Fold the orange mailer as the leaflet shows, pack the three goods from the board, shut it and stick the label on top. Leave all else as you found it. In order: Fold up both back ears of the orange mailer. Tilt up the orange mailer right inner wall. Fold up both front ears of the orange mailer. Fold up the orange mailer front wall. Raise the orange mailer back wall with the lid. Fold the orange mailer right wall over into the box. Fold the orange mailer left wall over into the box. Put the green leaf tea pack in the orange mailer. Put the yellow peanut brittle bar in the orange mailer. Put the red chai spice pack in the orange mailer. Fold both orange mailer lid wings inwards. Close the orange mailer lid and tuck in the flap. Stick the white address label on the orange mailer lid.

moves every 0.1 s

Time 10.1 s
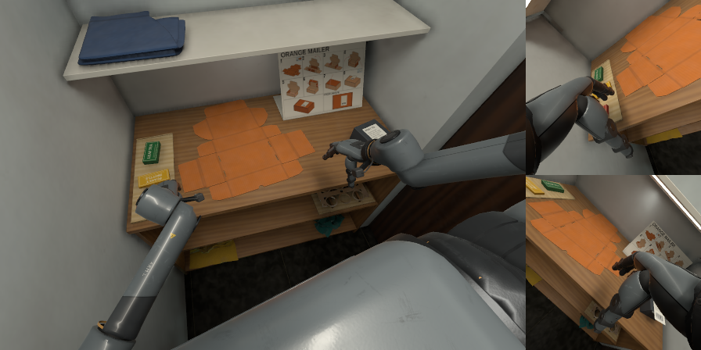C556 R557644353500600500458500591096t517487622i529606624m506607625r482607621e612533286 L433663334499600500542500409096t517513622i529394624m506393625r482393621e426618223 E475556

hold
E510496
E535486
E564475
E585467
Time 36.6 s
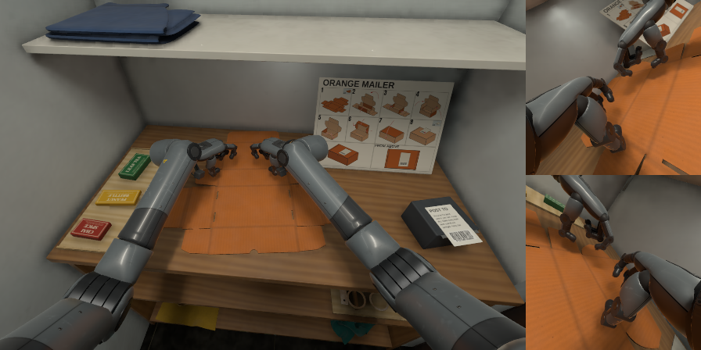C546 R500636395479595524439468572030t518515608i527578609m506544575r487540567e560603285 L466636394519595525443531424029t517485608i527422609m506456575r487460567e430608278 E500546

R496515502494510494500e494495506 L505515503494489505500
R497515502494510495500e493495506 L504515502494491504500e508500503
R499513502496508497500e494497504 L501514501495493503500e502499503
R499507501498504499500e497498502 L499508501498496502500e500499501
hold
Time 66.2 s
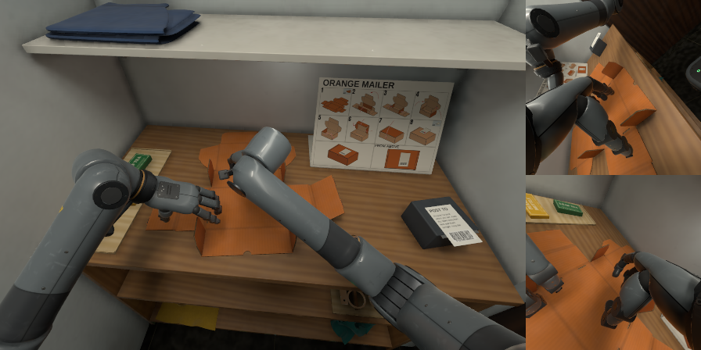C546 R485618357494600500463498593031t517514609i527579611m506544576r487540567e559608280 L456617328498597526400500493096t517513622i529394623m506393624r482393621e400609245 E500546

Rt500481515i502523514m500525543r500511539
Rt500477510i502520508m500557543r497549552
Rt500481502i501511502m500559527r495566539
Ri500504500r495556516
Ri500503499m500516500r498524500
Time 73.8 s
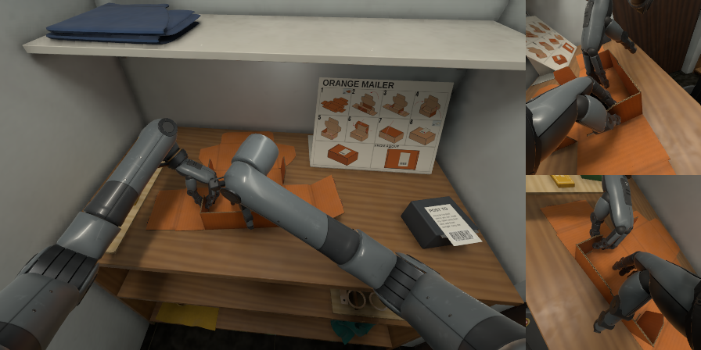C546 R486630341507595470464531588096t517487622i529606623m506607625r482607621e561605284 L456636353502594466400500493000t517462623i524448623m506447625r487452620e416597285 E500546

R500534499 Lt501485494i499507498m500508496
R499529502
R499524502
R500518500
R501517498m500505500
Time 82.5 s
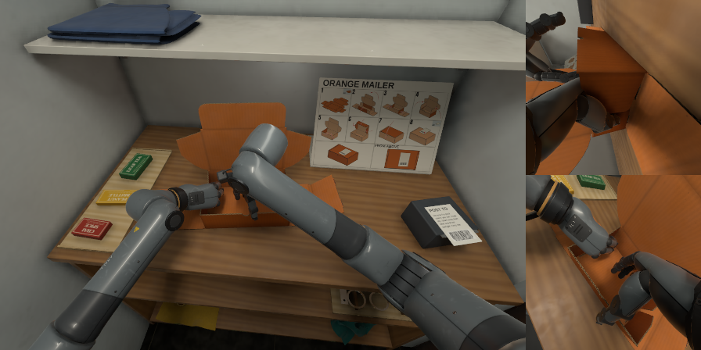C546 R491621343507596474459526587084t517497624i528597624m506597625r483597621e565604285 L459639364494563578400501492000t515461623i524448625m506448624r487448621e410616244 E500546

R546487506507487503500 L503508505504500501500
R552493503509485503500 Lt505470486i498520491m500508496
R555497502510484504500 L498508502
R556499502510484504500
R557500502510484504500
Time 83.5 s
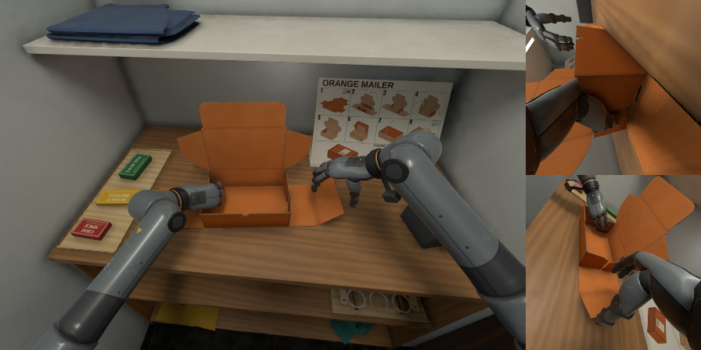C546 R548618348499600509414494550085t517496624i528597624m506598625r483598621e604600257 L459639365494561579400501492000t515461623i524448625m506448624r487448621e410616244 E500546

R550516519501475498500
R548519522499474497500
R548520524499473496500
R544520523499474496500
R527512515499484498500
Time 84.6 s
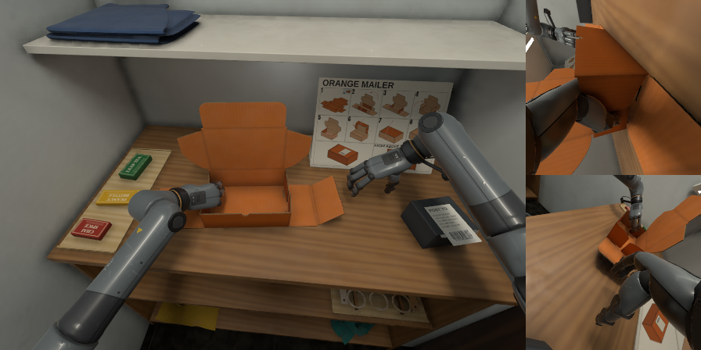C546 R577628360500600509400500499085t517496624i528597624m506598625r483598621e604589272 L459639365494561579400500492000t515461623i524448625m506448624r487448621e410616244 E500546

R500502503
hold
hold
hold
R502520498500502500500 L499508503504500500500t504473488i499518492m500507496
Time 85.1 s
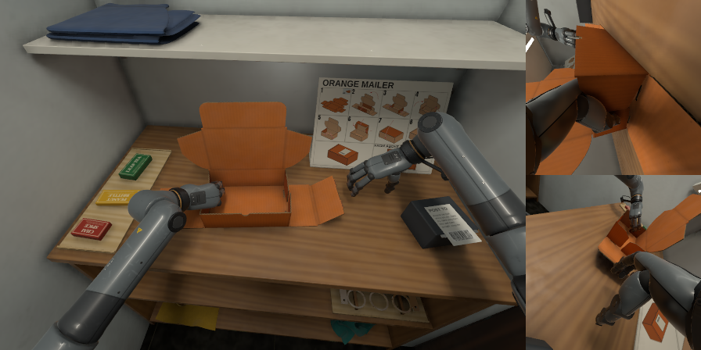C546 R577628360500600509400500499085t517496624i528597624m506598625r483598621e604589272 L459639365494561579400501492000t515461623i524448625m506448624r487448621e410616244 E500546

R504538496500503500500 L499507504506500500500t503478491i499515493m500506497r500501500
R502539496 L499506505507500501500t502481492i499513494m500505497
R497527500 L499507505508500501500t502484494i499512495r500501500
R488513501 Lt501485495i499511496m500504498
R481503501 Lt501486495i499510496
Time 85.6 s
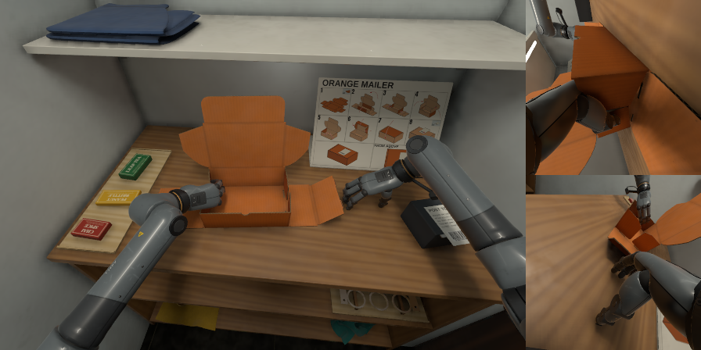C546 R576643358500600509400499502085t517496624i528597624m506598625r483598621e602594270 L459638366494556583400501492000t515462623i524448625m506448624r487447621e410617243 E500546

R478498501 Lt501487496
R478498501 L498509503t501487496i499509496m500503498
R478500501499500502500 Lt501488496
R477504500499500504500 Lr500502499
R479504500499499506500 Li499509497m500502499
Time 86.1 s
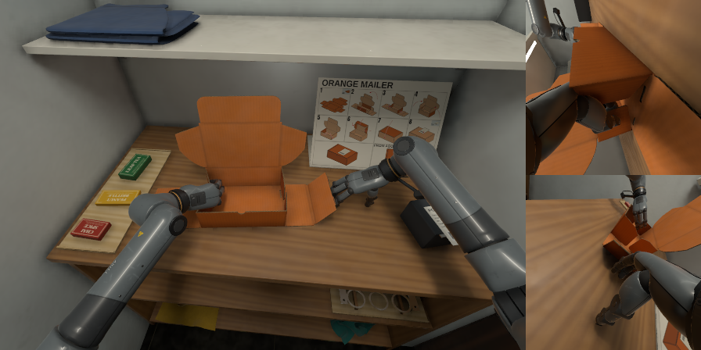C546 R565642358496599509400495502085t517496624i528597624m506597625r483598621e600596270 L459638366494555583400501492000t515463624i524447625m506448624r487448621e410616243 E500546

R485498501500500509500
R488495501500500513500 Lt501489497
R488494501500500517500t500502500i500499501m500499500r500499500 Lr500501500
R487492501500500519500t500504501i500496501
R485490501500500519500t500507501i499493501m500498500r500496500
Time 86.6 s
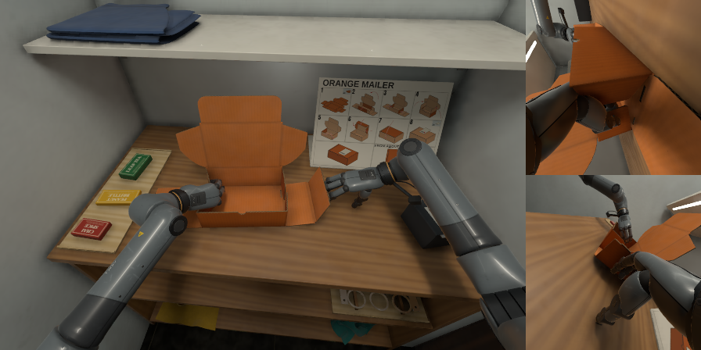C546 R557639358470595509405470502082t517497624i528596625m506596625r483597621e596600269 L459638366494555583400501492000t515463624i524447625m506448624r487449621e411616242 E500546

R482488501500500518500t500509502i499493501m500498500
R480487501500500518500t500505500i500497500r500495500
R477487501500500519500t500506500i500497500m500499500
R476488501500500519500t500500499i500499500m500501500r500496500
R473490501500500518500t500504500i500497500m500499500r500496500
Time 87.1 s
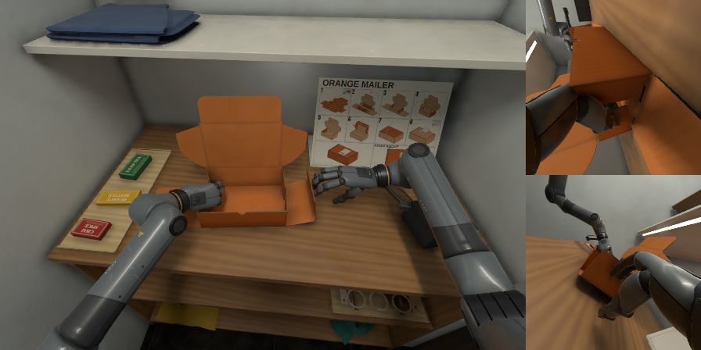C546 R545631358440579510421439501067t517507625i527587626m506593625r483591621e591604269 L459638366494555583400501492000t515463624i524447625m506448624r487449621e410616242 E500546

R470491501500500516500t500501500m500498500r500495500
R467493501500501514500t500505500i500498500m500497500
R466495501500501512500t500501499i500500499r500497500
R466497501500500508500t500504499i500498499m500497499r500497500
R469499501500500504500t500505499i500497499m500496499r500496500
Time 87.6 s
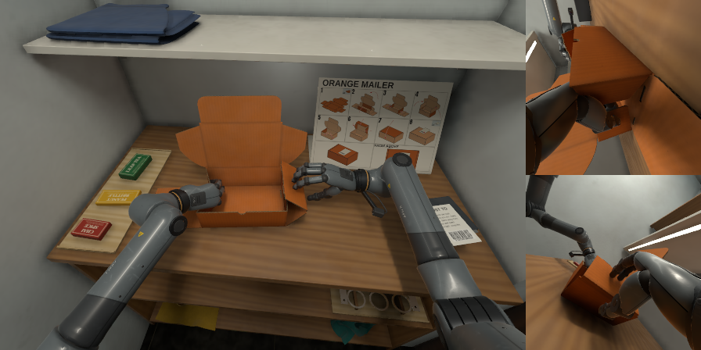C546 R528626358422562510438422501061t517510624i527584625m506590625r484586621e581610269 L459638366494555583400501492000t515463624i524447625m506448624r487449621e411616243 E500546

R481500501t500508500i500494500m500494500
R493501500t500508499i499493500m500493500
R499502501t500507499m500493500r500499500
Rt500495500i500502500m500497500
hold
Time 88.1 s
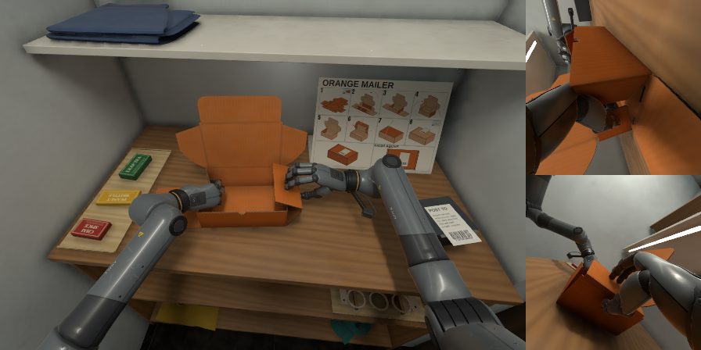C546 R523626358422561510439421501045t517519623i526579625m506581624r484583621e579611269 L459638366494555583400501492000t515463624i524447625m506448624r487449621e411617243 E500546

Ri500504500m500501500
Ri500503500
hold
hold
R493501501500500497500t500501500i500498500m500498500r500498500
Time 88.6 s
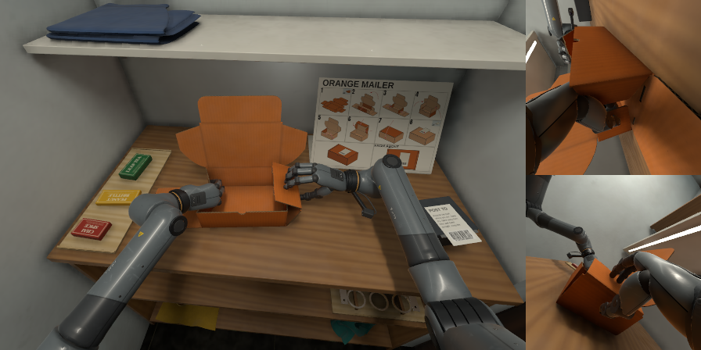C546 R523626358422561510439421501055t517512624i527583625m506582624r484583621e579611269 L459638366494555583400501492000t515463624i524447625m506448624r487449621e411617243 E500546

R486501502500500495500t500503499i500498500m500499500r500497500
R484501502500500494500t500507499i500496500m500498500r500497500
R486501502500501494500r500496500
R490501502499501491500t500506500i500496500m500498500r500496500
R494502502499500488500i500496500m500497500r500496500
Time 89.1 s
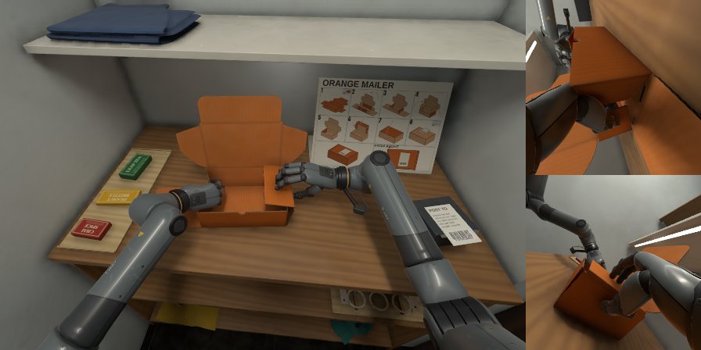C546 R517626358429570511430429502047t517517623i527581625m506581624r485578621e579611269 L459638366494555583400501492000t515463624i524447625m506448624r487449621e411617243 E500546

R495503501500500487500t500504500r500497500
R495503501500500487500t500504500i500495500m500496500r500497500
R496503502500500487500
R496504502501501487500t500504500i500495500m500496500r500497500
R496504502502502487500
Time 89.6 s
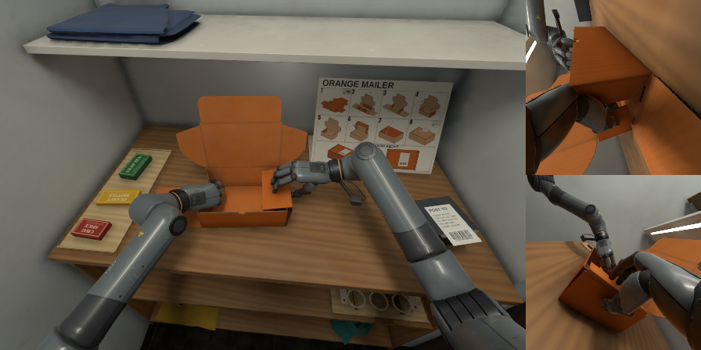C546 R515628358448585511415448502040t517521623i526577625m506577624r485574621e583608271 L459638366494555583400501492000t515463624i524447625m506448624r487449621e411616243 E500546

R496504502502501488500t500504500i500496500m500497500r500497500
R498503503501501493500t500504500i500496500m500497500
Rt500503500r500497500
R499502502t500501500i500498500
Rt500500499m500499500
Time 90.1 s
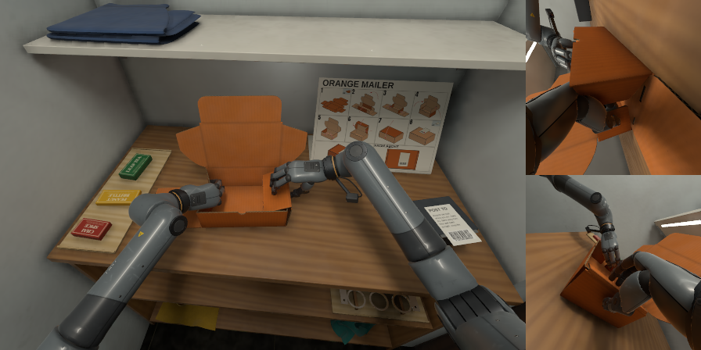C546 R515628358458590514410457503036t517523624i526575625m506574625r485570621e584607272 L459638366494555583400501492000t515463624i524447625m506448624r487449621e411617243 E500546

R499502502500500499500t500499500i500499500
R498504503503501493500t500501500i500499500
R497507503506502487500t499500500r500499500
R498508503508503486500t500504500i500496500m500499500
R500509503510503487500t500506499i500495499m500498499
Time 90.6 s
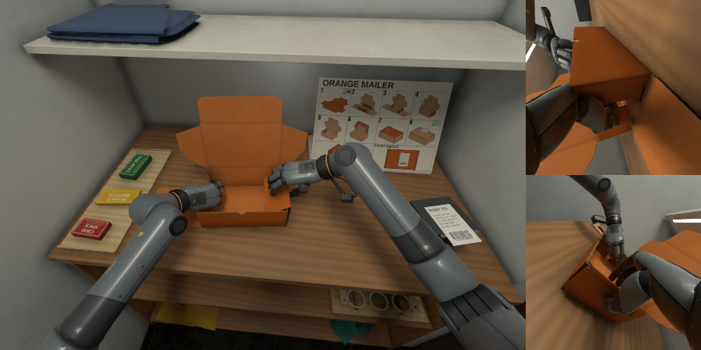C546 R514630359472593522404471502036t517522623i526575625m506574625r485569621e585606272 L459638366494555583400501492000t515463624i524447625m506448624r487449621e411617243 E500546

R502510504512504489500
R503511505513504491500
R504512507514503496500t500501500
R504514508514503501500t500501500i500496500m500499501r500499500
R503511507509502502500t500502500i500495500m500498501
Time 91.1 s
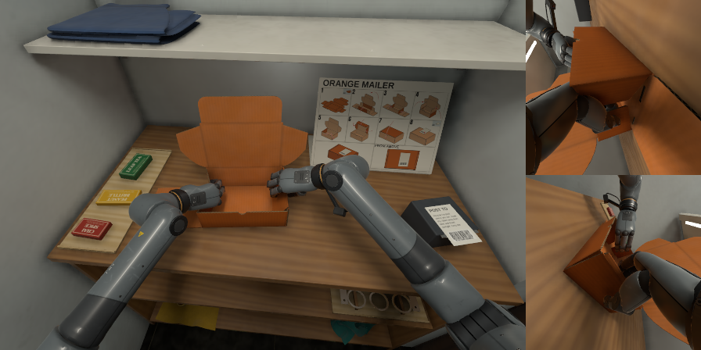C546 R515634362483588545402480502029t517528623i526573624m506573624r485569621e587609265 L459638366494555583400501492000t515463624i524447625m506448624r487449621e411617243 E500546

Rt500504499m500497500
Rt500505499i499493499m500496499
Rt500506499i499492499
R504505503500501500500t501505499m500496499r500498499
R504508502504502500500t501505499i499492499
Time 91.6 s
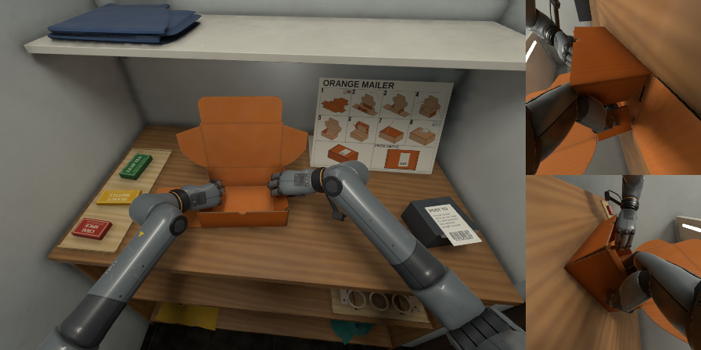C546 R515635362482586548402479502021t517533622i526571625m506571624r485569621e587610264 L459638366494555583400501492000t515463624i524447625m506448624r487449621e411617243 E500546

R505512501508502499500t501506498i499491498m500495499r500498499
R504512501506502499500t501506498i499491498
Rt501506498i499491498m500495499
R503511502t501506498i499492498m500495499r500497500
R504515502t501507498i499492498
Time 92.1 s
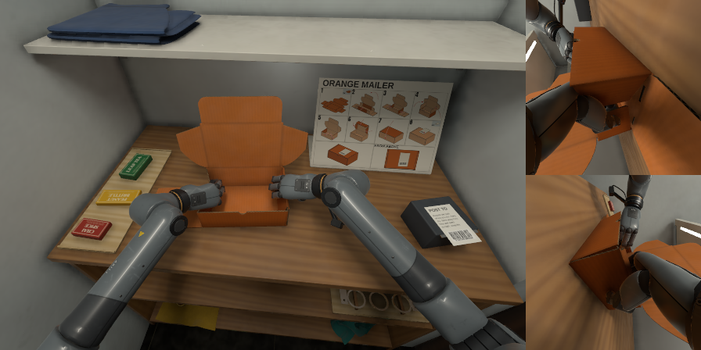C546 R516637363484581556402479502014t517537620i525567624m506568624r485569621e587612260 L459638366493555583400501492000t515463624i524447625m506448624r487449621e411617243 E500546

R503518501t501507498i499492498m500495499r500497499
R503519501t502507498r500495499
R503519501t502508498i499492498m500495499
R502521501t502510497i499492498r500498500
R502523501t503511496i499493498m500496499r500498500
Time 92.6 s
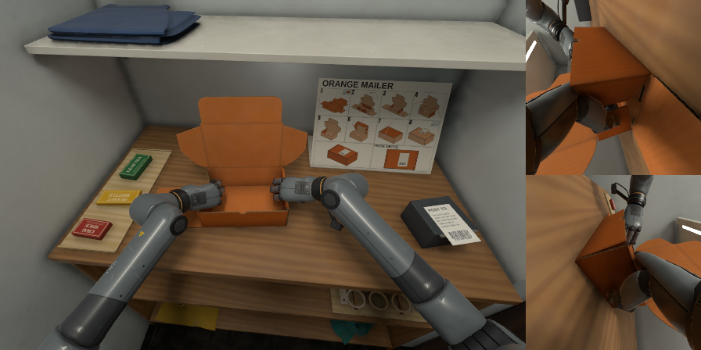C546 R516640363484582555402479503006t516540620i525560622m506564623r486567621e587612260 L459638367493555583400501492000t515463624i524447625m506448624r487449621e411617244 E500546

R502524501t503512496i499493498m500496499r500498500
Rt504512496r500497499
Rt504513496i499492498m500495499
Rt505515495i499491498
Rt505516494i499490497m500494498
Rm500494498
Rt504511497i499493498m500496499
Rt504507498i500496498m500497499r500498500
Rt504504499i500497499m500498499r500499500
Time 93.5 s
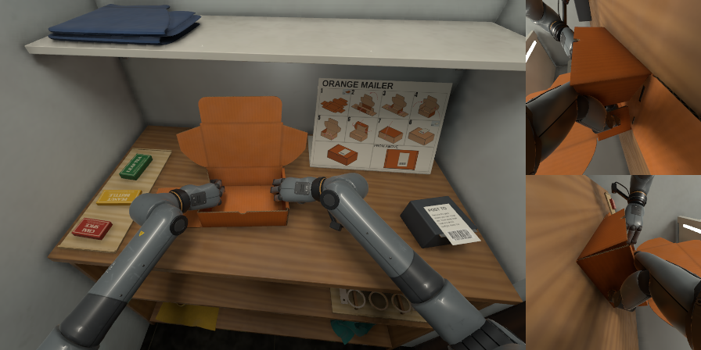C546 R516640363484582555402479504005t514540620i525559623m506563623r486567621e587612261 L459638367493555583400501492000t515463624i524448625m506448624r487449621e411617244 E500546

Rt503503500i500498500m500498500
Rt503502500i500499500m500499500 Li499510496m500501499
Rt503501500
Rt503503500m500498500
Rt502502500
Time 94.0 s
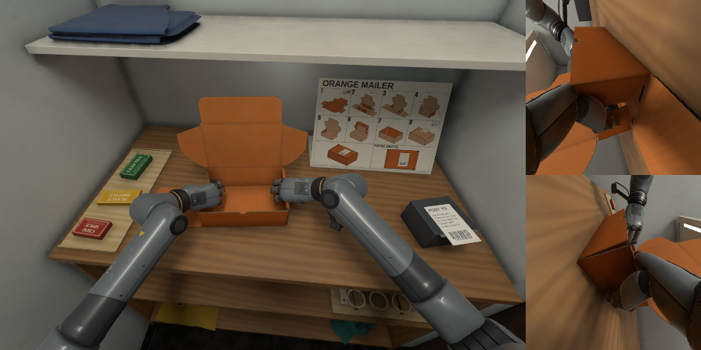C546 R516641363484583554402479504007t516537621i525559623m506563624r486567621e587612261 L459638367493555583400501491000t515463624i524448625m506448624r487449621e411617244 E500546

hold
L500503503499500500500
hold
hold
hold
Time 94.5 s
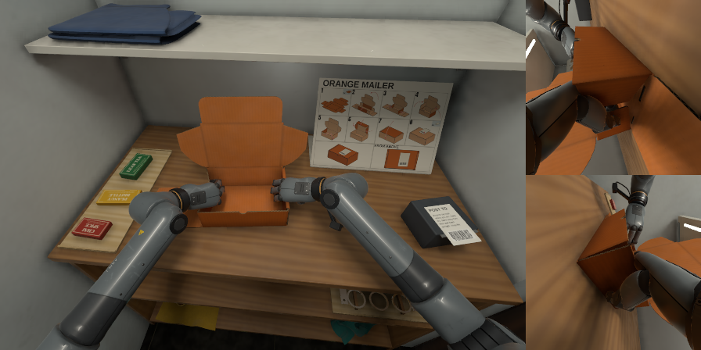C546 R516641363484583554402479504007t516537622i525559623m506562624r486566621e587612260 L459638366493557582400501491000t515463624i524448625m506448624r487449621e411617244 E500546

hold
L500502503499500500500
hold
L501502503
hold
Rt502507498i500497499m500498499r500499500 Lt501491497i499507497m500501500r500500501
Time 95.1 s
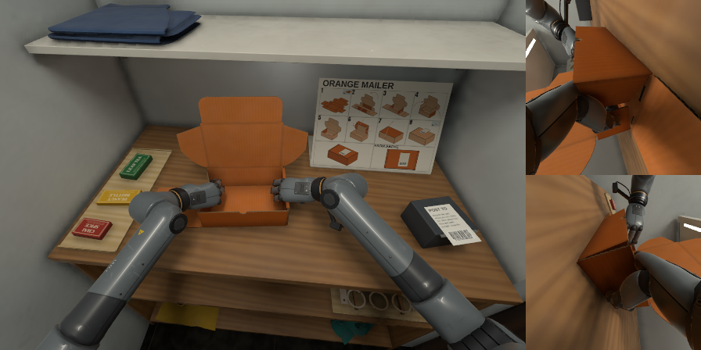C546 R516641363484583554402479504007t516537622i525559623m506562624r486566621e587612261 L459638366493557582400501491000t515463624i524448625m506448624r487449621e411617244 E500546

Rt503515495i499493498m500495498r500498500 Lt500497499i500502499r500500501
Rt504519493i499490497m500494498r500497499 Lt500501500i500499500m500499500r500499500
Rt504519492 Lt500502500i500499500m500498500r500499499
Rt504519492i499490497m500494498r500497499 Lt500502500i500498500m500497500r500498499
Rt504520492i499490496m500493498 Lt500502500i500498500m500497500r500497500
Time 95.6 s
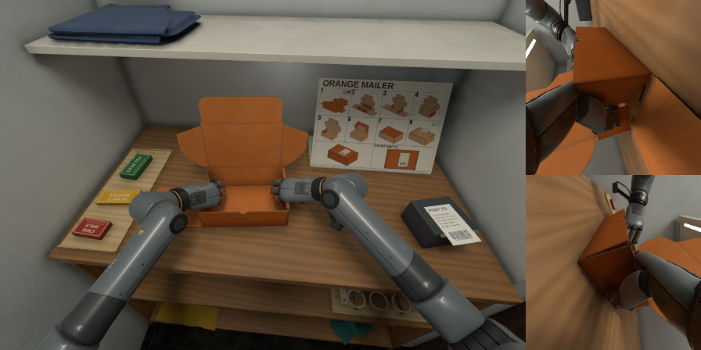C546 R516641363484583554402479504005t516539622i525558623m506561624r486566620e587612261 L459638366493557582400501491003t515465624i524446625m506446624r487448621e411617244 E500546

Lt500506500i501492500m500494500r499492500
Lt501510499i501487500m500491500r499490500
Lt502509499i501491499r499490500
Lt503507499m500495501
hold
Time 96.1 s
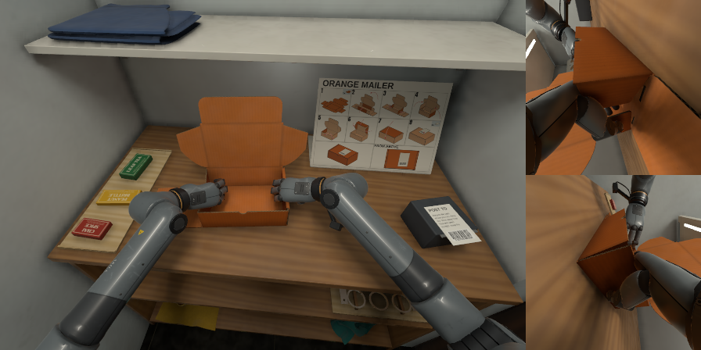C546 R516641363484583554402479504004t516538622i524558623m506561624r486565620e587612261 L459638366493557582400501491023t516475623i525435624m506436624r486436621e411616244 E500546

hold
L500501502502500500500t501505500i500495500m500495500r500495500
L501492498504501500500m500495500
R502519501502499498500 L501482493t500504500m500495500
R502516501501497494500 L502472490r500498500
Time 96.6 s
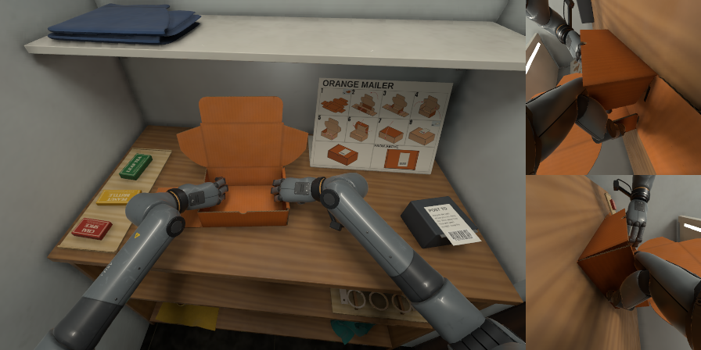C546 R516641363485583554402480503004t516539622i524558623m506561624r486565620e587612261 L459634364494554584400501492033t518481623i526430624m506431625r485431621e410616242 E500546

R501513500500496489500 L503465489500500500500t499503500i500495500m500494500r500495500
R501510499500495486500 L506460490t499506501i501491501m500491500r499491500e500500499
R501508498499496487500 L507461493t499504501e502501505
R501507498499497492500 L505475497i500495500
Lr500498500
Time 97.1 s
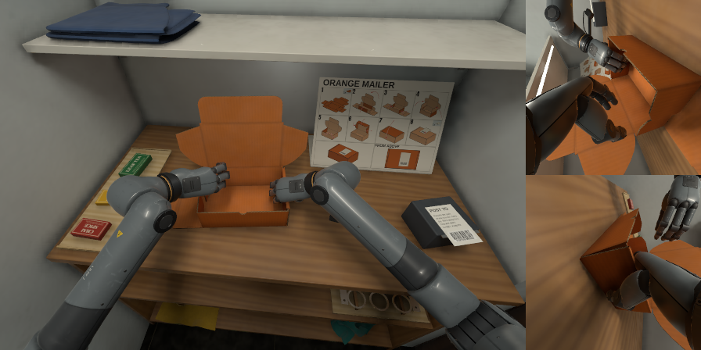C546 R516640362497586552400498497004t516539622i525559624m506560624r486563620e587609265 L462615358494554584400501492047t517486624i526422625m506422625r485422621e409616241 E500546

hold
hold
hold
R502507499499500499500
L501500499
L502499498
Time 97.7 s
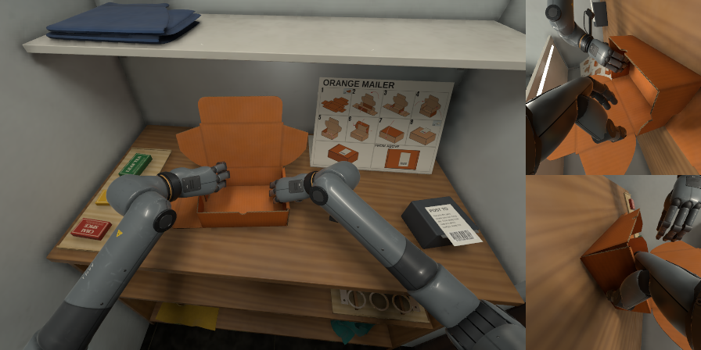C546 R516641362497585552400499497004t516539622i525559624m506560624r486563620e587609265 L462615358494554584400501492048t517486624i526421625m506421625r485421621e409616241 E500546

hold
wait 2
L500501501i500499500
Lt500505500i501494501m500508496r500503499
Lt499514501i501486502m500525483r502520490
Lt500522500i502478500m500533464r503536471
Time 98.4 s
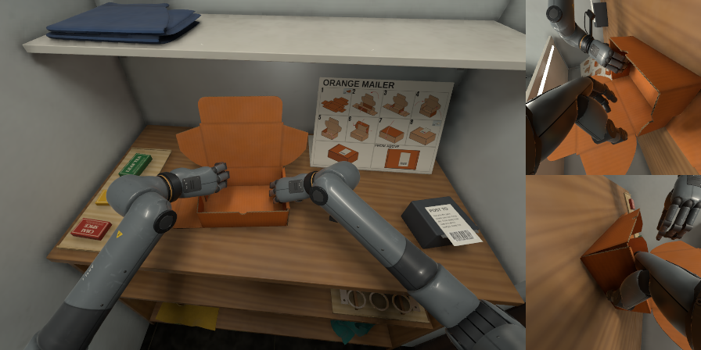C546 R516641362497585552400499497004t516539622i525559624m506560624r486563620e587609265 L462615358494554584400501492053t516494625i527411626m506438615r486433616e409616241 E500546

Lt500522498i502480498m500526458r502534454
Lm500511468r501519457
Lt500507498m500502488
Lm500500495r500501492
Lm500500497r500500497
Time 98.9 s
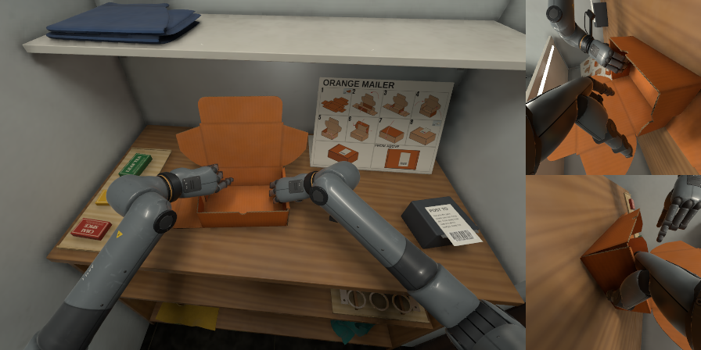C546 R516641362497585552400499497004t516539622i525559624m506560624r486563620e587609265 L462615358494554584400501492070t517512622i529395624m506456577r487461569e409616241 E500546

R506507498 L497500501496500500500t500497501i499504501
R516507498 L490500503487500498500t500491501i499510501r500499498
R525507499 L484500505479500495500t500489502i499511501
R529507501 L481500506476500494500t500489501i499512498
R530507501 L480499506475499495500t500490497i499511492e492486530
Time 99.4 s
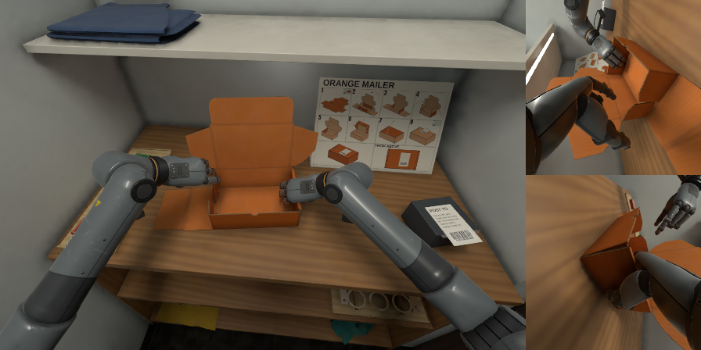C546 R525641362497585552400499496004t516540622i525560624m506561624r486563620e592607263 L455615359498577564401505491051t517500624i528410624m506456575r487460567e404611250 E500546

R531507501 L480499506475499495500t500490492i499512487
R530507500 L481500507475500495500t500489487i499510486
R530507500499501499500 L480500507476500495500t500491486i500504493
R526507500 L481502507476499495500t500496493i500502496
R516507500 L482505506477499496500t500499500i500501499
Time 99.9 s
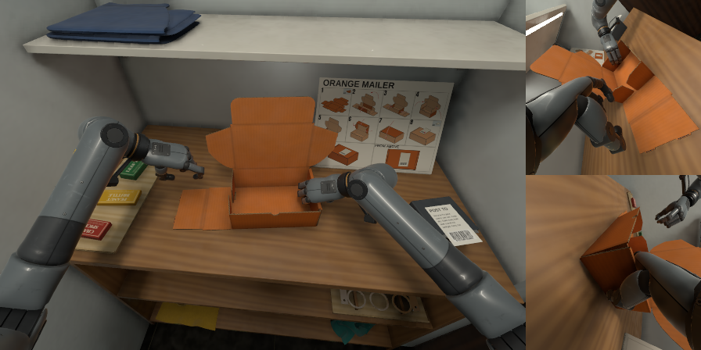C546 R538641362497585553400499497004t516540622i525560624m506561624r486563620e598605259 L444616361506597525402509485031t517487609i527422610m506456575r487460567e402602266 E500546

L484509506479500496500t501498502i500504498m500500499r500500499
L486516505483500496500t500499498i500500499m500501500r500501500
L490523504487499497500i500499500m500500501r500500501
L496530503t500500497m500500501r500500501
L500534502
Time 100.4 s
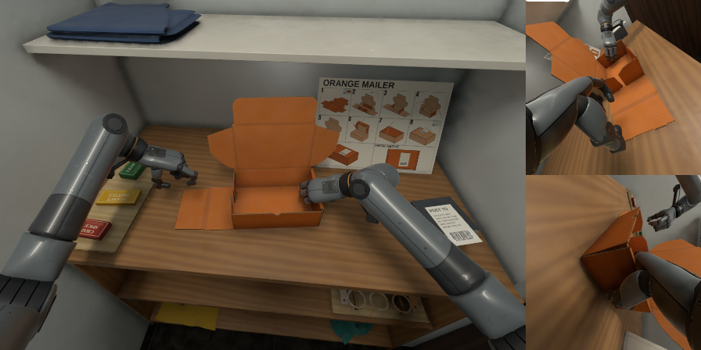C546 R539641362498585552400499497004t516540622i525560624m506561624r486563620e598604259 L439627361511599502402511482030t517486608i527422609m506456575r487460567e404598274 E500546

L501535501
L500530500
L501516500
L501505501
hold
hold
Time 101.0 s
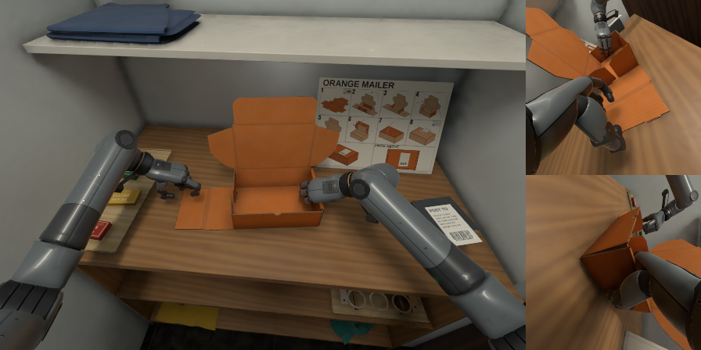C546 R539641362498585552400499497004t516540622i525560624m506561624r486563620e598604259 L439637361511599502402511482030t517486608i527422609m506456575r487460567e405601272 E500546

L500500501
hold
L500500501
L500500501
hold
L500500501
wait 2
R502508500 L500507498500499498500
R502510500 L500515494500498496500
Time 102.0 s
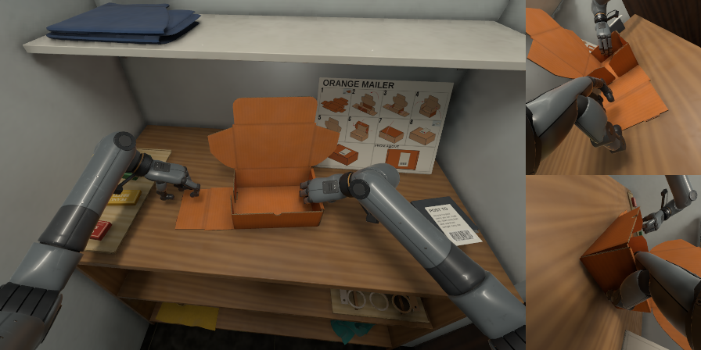C546 R539641362498585553400499497004t516540622i525559624m506560624r486563620e598604259 L438639361512599502403513482030t517486608i527422609m506456575r487460567e405601272 E500546

R502512500t503518492i499487495m500495498r500499500 L500519492500498496500
R502514500 L500518494501498497500
R502514500 L501516497501498498500
Ri499489496m500495498r500499500 L502514500500499498500
L505511501
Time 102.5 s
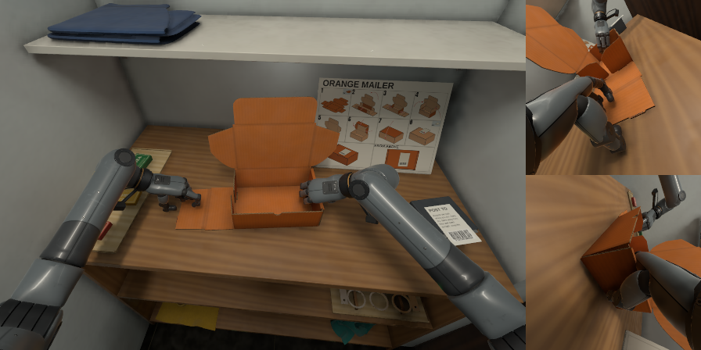C546 R539641362498585553400499497004t515540621i525559623m506560624r486562620e598604259 L439647358517598504404518479030t517485608i527422609m506456575r487460567e406605267 E500546

L508505502
R501513500 L510504502
R500513500 L510504502
L509504502
R499513500 L510504502
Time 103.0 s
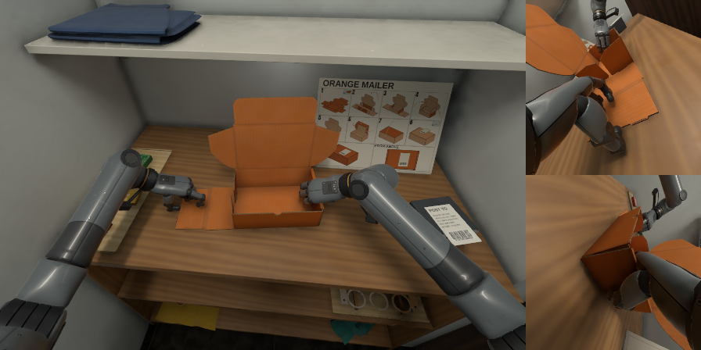C546 R539641362498585553400499498004t515539621i525559623m506560624r486562620e598605260 L442647359516599504404517479031t517487608i527422609m506456575r487460567e407606268 E500546

L509504502
hold
R499513501 Lt501496499
hold
Lt501495499
hold
R499513500 Lt501495499
L506502502t502494498
L504498502
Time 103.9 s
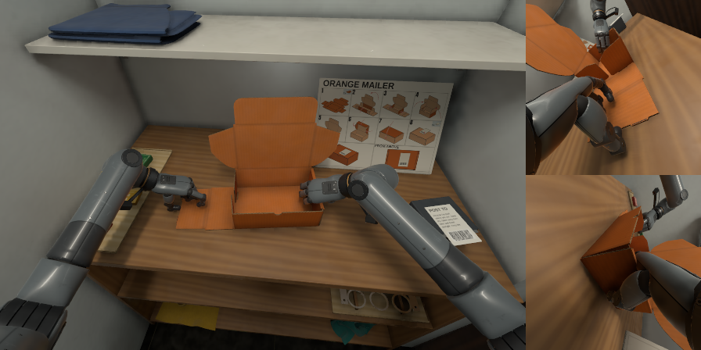C546 R539641362498585553400499498004t515539621i525558623m506560623r486562620e598605260 L442646358516599504404517479032t517487609i527422609m506456575r487460567e407606268 E500546

L504495502t502494498
L505492502t501494498
L506491502500500500500
L506490502499500501500t501495497
L507490502499500503500
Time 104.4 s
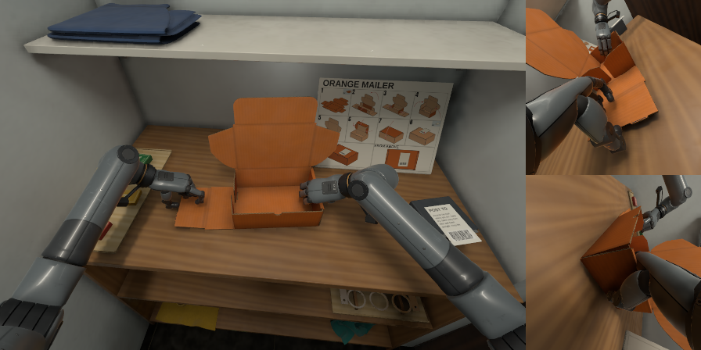C546 R539641362498585553400499498004t515539621i525558623m506560623r486562620e598605260 L442642358516599504404516479030t517485608i527422609m506456575r487460567e406605268 E500546

L509490502499500504500t501495497
L511490502498500506500
L513490502498500507500
L516491503497500511500t501498499
L518492503496500514500t501499499
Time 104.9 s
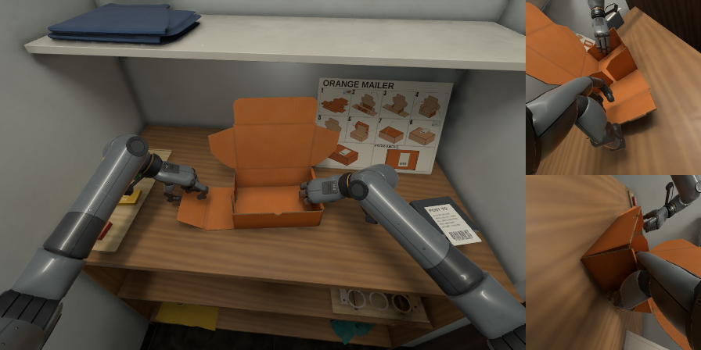C546 R539641362498585553400499498004t514539621i525558623m506560623r486562620e598605260 L445636358502600501402502479027t518483607i527422609m506456575r487460567e406603271 E500546

L519494503496500515500
L519495503496500515500t501500500
L520497502496500516500
L521499502496500516500
L520500502496500514500t500500499
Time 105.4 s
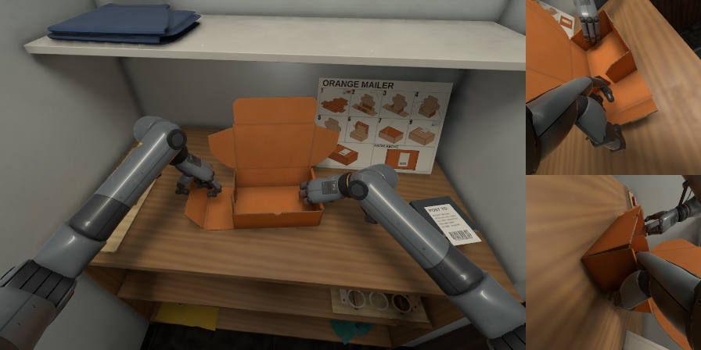C546 R539641362498585553400499498004t514539621i525558623m506560623r486562620e598605260 L452631359473596494406473479028t518484607i527422609m506456575r487460567e409598280 E500546

L518502502497500512500t500500499
L517503502497500511500t500501500
R499513500 L515505502498500510500
L514506502498500508500
L513506502498500507500
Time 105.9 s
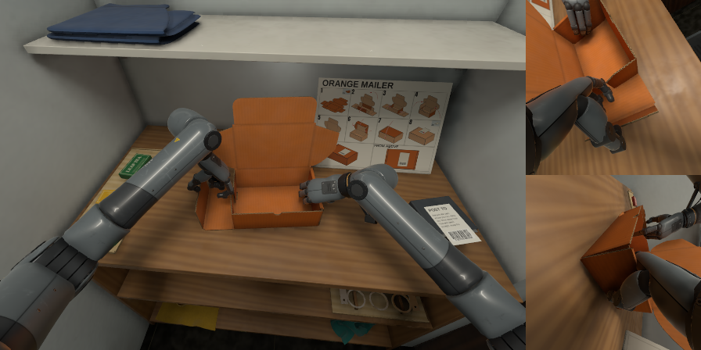C546 R538641362498585553400499498004t514539621i525559623m506560623r486562620e598605260 L459631359455589491413454481030t517486608i527422609m506456575r487460567e416594288 E500546

L509506501498500505500
hold
hold
hold
L497492500502500490500
